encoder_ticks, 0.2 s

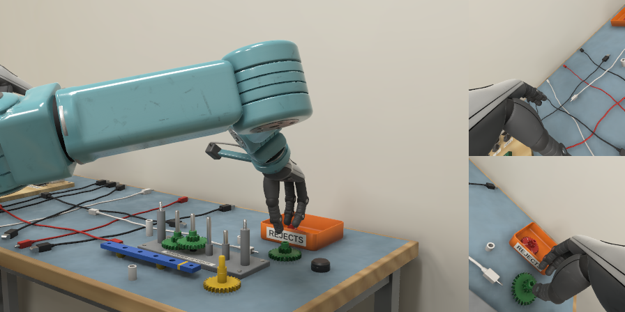R joints 120 48 -119 98 62 -48 64, 632 -258 64, 7 1 -100, 100 1 7, 25, tips 15 27 124, 24 67 125, 6 67 125. L joints 79 63 -33 129 72 -105 51, 459 292 206, 0 0 -100, -100 0 0, 96, tips 15 12 123, 21 -106 124, 4 -106 125. Torso joints 225. Base. Camera -269 -860 375, 77 61 -17, 62 -78 -1
3410,2591,691,3162,2758,1500,2780,25,15,27,124,24,67,125,6,67,125,2948,2767,1672,3520,2869,857,2634,96,15,12,123,21,-106,124,4,-106,125,225,0,0,2048

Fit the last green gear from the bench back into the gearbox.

3406,2590,690,3164,2742,1497,2794,25,15,27,125,24,67,125,6,68,125,2948,2767,1672,3520,2869,858,2634,96,15,12,123,21,-106,124,4,-106,125,225,0,0,2048
